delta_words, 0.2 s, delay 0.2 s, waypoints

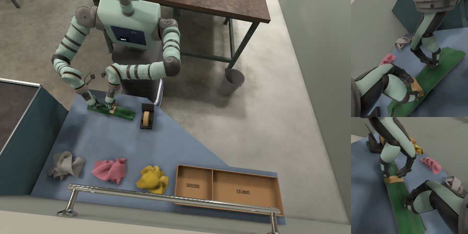R -350 844 463, 20 96 18, 39 9 -92, 0, tips 11 40 103, 18 42 105, 3 43 104. L -270 825 458, -2 100 1, 25 -1 97, 21, tips 13 -23 104, 17 -57 105, 4 -56 105. Base. Camera 875, 10 90 43, 99 -11 0

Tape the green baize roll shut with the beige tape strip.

R down 1 tipright 1 open 1t503508497i499493497m500497499 L down 2 near 3 tipright 1 close 7t500494498i500504499m500502499 B500500500
